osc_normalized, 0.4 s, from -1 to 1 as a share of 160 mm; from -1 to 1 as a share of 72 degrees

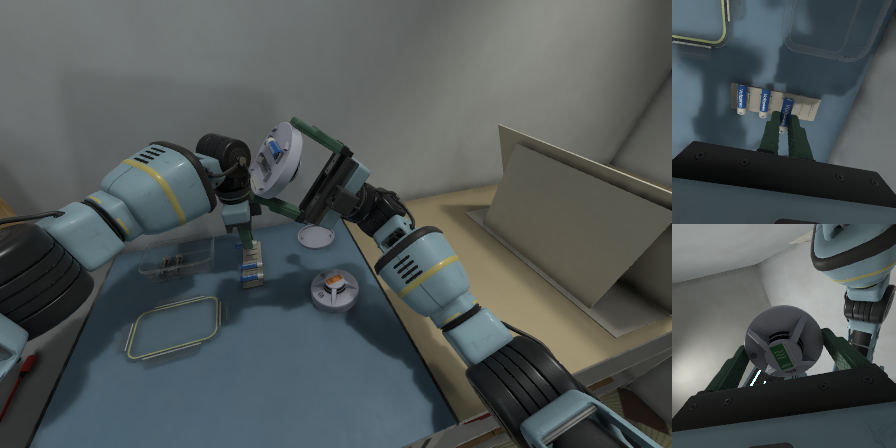R 543 75 318, -32 73 61, -26 55 -79, 99. L 681 203 64, 3 0 -100, 97 23 3, 13. Base. Camera 212 0 471, 79 0 -61, 0 -100 0

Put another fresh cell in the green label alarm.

[0.000, 0.000, 0.000, 0.000, 0.000, 0.000, -0.62, -0.195, 0.089, 0.348, -0.052, -0.113, -0.165, 1.00, 0.000, 0.000, 0.000]
